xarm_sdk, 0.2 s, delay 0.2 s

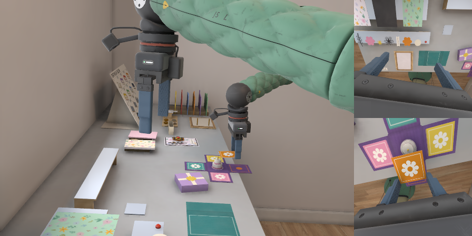R 664 -223 66, -6 -1 -100, 22 -98 0, 61. L 816 349 325, 0 0 -100, 0 -100 0, 110. Base. Camera 661 924 490, 19 -95 -27, -98 -21 6
right.set_servo_cartesian([663.7, -222.9, 66.0, 180.0, 3.3, 12.6])
right.set_gripper_position(475)
left.set_servo_cartesian([815.8, 349.0, 325.1, -179.9, 0.1, 0.0])
left.set_gripper_position(850)
base.move(0.0, 0.0, 0.0)

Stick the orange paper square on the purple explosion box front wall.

right.set_servo_cartesian([661.4, -226.0, 63.5, 179.9, 3.5, 12.5])
right.set_gripper_position(453)
left.set_servo_cartesian([816.3, 349.7, 324.5, -179.9, 0.1, 0.0])
base.move(0.0, -0.1, 0.0)
